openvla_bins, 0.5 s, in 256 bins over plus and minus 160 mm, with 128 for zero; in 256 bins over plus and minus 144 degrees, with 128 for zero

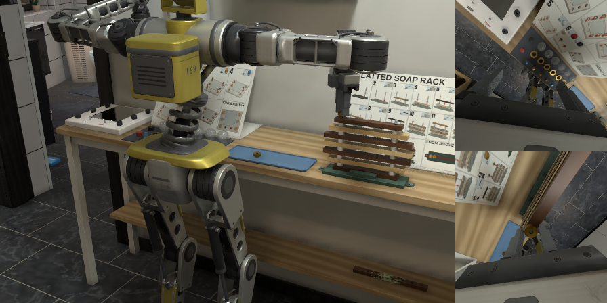R 345 -123 1575, 3 93 36, 22 34 -91, 32. L -305 -352 1924, 3 93 36, 100 -2 -3, 110. Base. Camera 670, -4 -93 -36

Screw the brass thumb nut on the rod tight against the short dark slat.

128 128 128 127 92 114 75 128 128 128 128 128 128 255 128 128 128
